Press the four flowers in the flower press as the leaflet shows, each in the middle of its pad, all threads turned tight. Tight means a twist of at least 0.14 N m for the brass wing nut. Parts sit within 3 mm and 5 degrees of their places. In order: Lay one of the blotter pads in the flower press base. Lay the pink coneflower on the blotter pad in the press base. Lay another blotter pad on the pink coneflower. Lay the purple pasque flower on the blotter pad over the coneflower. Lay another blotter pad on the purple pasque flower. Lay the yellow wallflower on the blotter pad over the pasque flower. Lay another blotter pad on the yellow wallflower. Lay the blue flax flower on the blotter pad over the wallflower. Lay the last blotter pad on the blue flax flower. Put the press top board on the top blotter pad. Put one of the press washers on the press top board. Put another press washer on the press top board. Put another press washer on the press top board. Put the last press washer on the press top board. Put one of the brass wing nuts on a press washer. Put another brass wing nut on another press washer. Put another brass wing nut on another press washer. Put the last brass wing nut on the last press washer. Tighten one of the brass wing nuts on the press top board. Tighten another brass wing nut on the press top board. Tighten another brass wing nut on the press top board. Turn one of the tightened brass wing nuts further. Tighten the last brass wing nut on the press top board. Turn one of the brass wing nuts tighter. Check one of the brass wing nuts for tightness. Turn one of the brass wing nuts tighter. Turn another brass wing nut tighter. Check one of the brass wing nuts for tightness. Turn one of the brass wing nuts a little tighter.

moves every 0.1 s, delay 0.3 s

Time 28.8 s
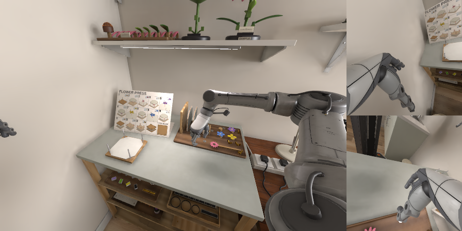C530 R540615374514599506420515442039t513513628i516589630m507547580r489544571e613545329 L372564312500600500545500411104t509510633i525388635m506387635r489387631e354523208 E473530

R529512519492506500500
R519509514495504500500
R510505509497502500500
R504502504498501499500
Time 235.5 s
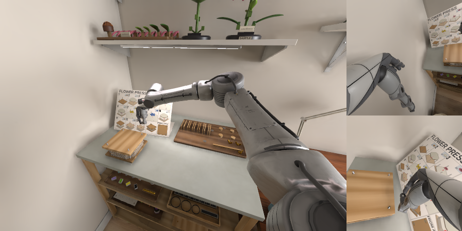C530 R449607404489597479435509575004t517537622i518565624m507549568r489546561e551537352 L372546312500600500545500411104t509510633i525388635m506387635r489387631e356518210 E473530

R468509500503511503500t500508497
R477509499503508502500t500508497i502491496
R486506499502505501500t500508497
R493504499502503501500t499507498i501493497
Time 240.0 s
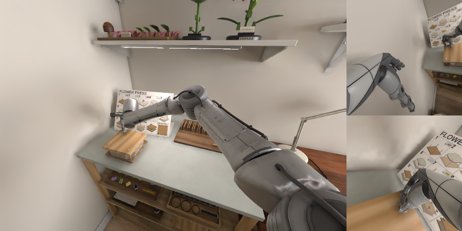C530 R421621404481598491455500589004t517536623i519565624m507548572r489545564e522548350 L372546312500600500545500411104t509510633i525388635m506387635r489387631e356518209 E473530

Rm500500505r500499504
Rr500499503
hold
hold
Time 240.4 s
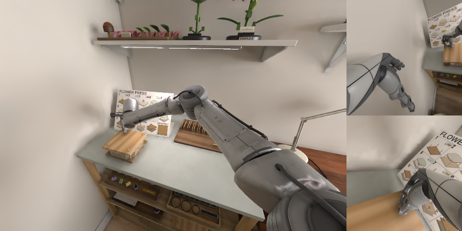C530 R421621405481598491455500589012t516531623i518571624m507547577r489544568e522548350 L372546312500600500545500411104t509510633i525388635m506387635r489387631e356518210 E473530

R501498499
R501497499
R502494499
R502489500
R504483500m500500501
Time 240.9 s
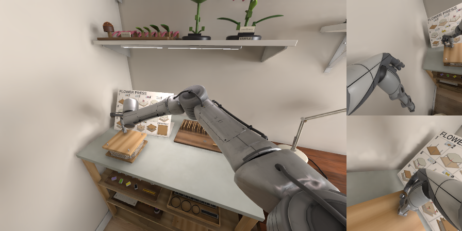C530 R421621404481598491455500589013t516530623i518572624m507547579r489543571e522548350 L372546312500600500545500411104t509510633i525388635m506387635r489387631e356518209 E473530

R507480500
R508481500
R507484500
R506489500
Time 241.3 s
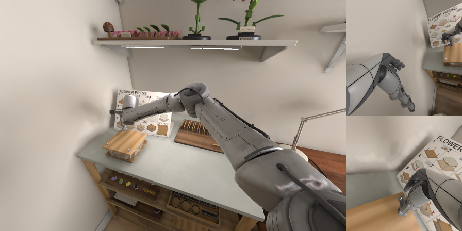C530 R422616405481598491455500589013t516530623i518572624m507547580r489543571e523546350 L372546312500600500545500411104t509510633i525388635m506387635r489387631e356518209 E473530

hold
hold
hold
hold
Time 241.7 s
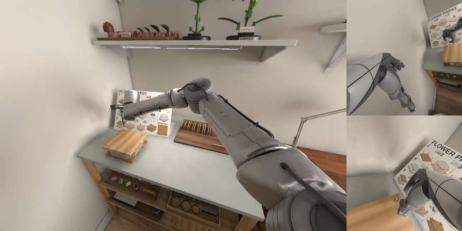C530 R424610405481598491455500589013t516530623i518572624m507547580r489543571e526542350 L372546312500600500545500411104t509510633i525388635m506387635r489387631e356518210 E473530

hold
R508499499499499500500t500498500i500502500
R515499499499498500500e507497502
R527498500498496499500
R538498500497494498500
R548499500496492498500
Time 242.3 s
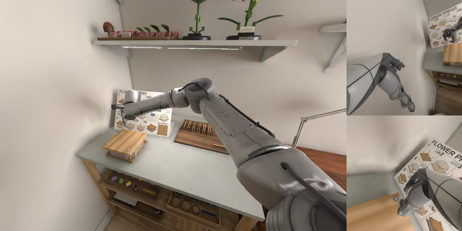C530 R426611405481598490454501589014t516529623i518573624m507547580r489543571e527542351 L372546312500600500545500411104t509510633i525388635m506387635r489387631e357518210 E473530

R554501498495491498500
R556502498495491498500e541495501
R556502497496491498500e540495499
R556502497496490498500
